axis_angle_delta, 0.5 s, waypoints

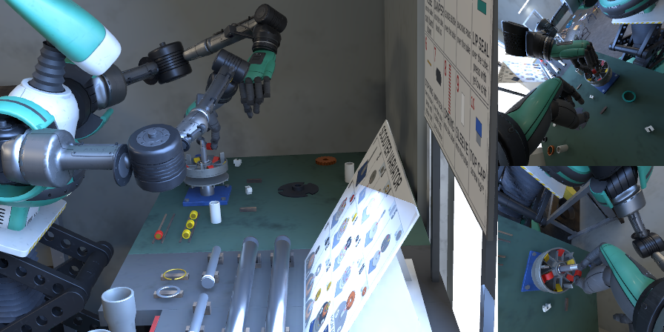R 435 121 122, 13 26 -96, -89 46 0, 2, tips 15 35 124, 16 59 125, 7 45 63, -10 43 56, -22 42 51. L 531 213 172, 0 0 -100, 34 94 0, 9, tips 15 -30 125, 15 -64 126, 6 -44 74, -10 -41 65, -21 -39 59. Base. Camera 688 -1533 626, -10 94 -32, 99 8 -7

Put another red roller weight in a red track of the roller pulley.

right position: 0.0 -0.1 -0.8; rotation: 0.65 -0.27 0.71 0.3; gripper: 0.0; thumb: 0.2 1.0 -0.3; index: 0.1 -1.0 -0.3; middle: 0.0 0.0 0.0; ring: 0.0 0.0 0.0; little: 0.0 0.0 0.0
left position: 0.0 0.0 0.0; gripper: 0.9; thumb: 0.0 0.0 0.0; index: 0.0 0.0 0.0; middle: 0.0 0.0 0.0; little: 0.0 0.0 0.0
base: 0.0 0.0 0.0
